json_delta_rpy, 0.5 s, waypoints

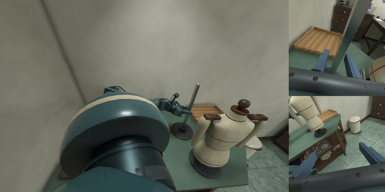R 320 -315 987, 57 71 -42, 75 -66 -9, 110. L 500 485 939, 93 -16 -34, -17 -99 0, 40. Base. Head 72 33. Camera 56 85 1394, 26 80 -54, 95 -30 0

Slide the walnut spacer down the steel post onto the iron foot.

{"right": {"position": {"x": 0.0, "y": 0.0, "z": 0.1}}, "left": {"position": {"x": -30.7, "y": 6.9, "z": 15.2}, "rotation": {"roll": -0.2, "pitch": 0.0, "yaw": 0.0}}, "base": {"forward": 0.0, "left": -0.1, "turn_left": 0.0}}
